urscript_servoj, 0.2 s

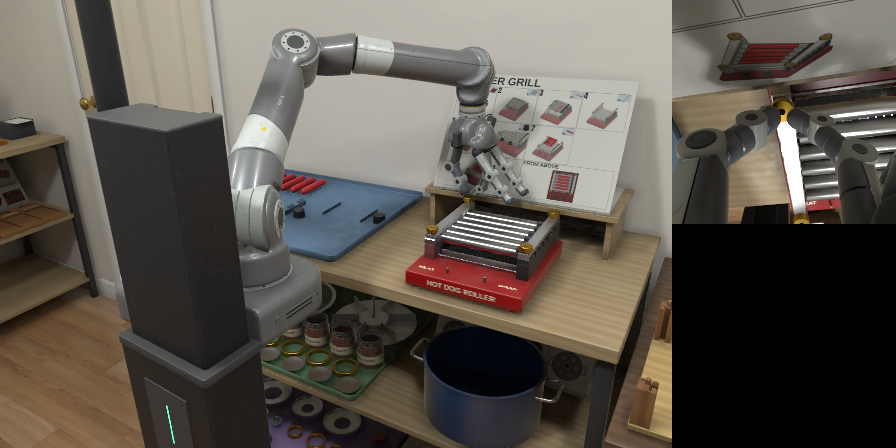R joints -30 52 -75 88 26 93 20, 644 -153 139, 6 1 -100, -13 -99 -2, 5, tips 0 -15 176, 30 122 159, 0 13 178, -30 122 159. Torso joints 695. Base. Camera -592 -725 620, 72 58 -39, 61 -79 -5
servoj([-0.5155, 0.9035, -1.3030, 1.5318, 0.4488, 1.6194, 0.3563])
rq_move(247)
set_thumb([0.000, -0.015, 0.176])
set_index([0.030, 0.122, 0.159])
set_middle([0.000, 0.013, 0.178])
set_ring([-0.030, 0.122, 0.159])
set_torso([0.695])
set_base([0.000, 0.000, 0.0000])

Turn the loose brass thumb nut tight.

servoj([-0.5216, 0.9139, -1.3035, 1.5440, 0.4665, 1.6005, 0.3192])
rq_move(246)
set_index([0.030, 0.126, 0.156])
set_middle([0.000, 0.013, 0.179])
set_ring([-0.030, 0.125, 0.156])
set_base([0.000, 0.000, -0.0001])
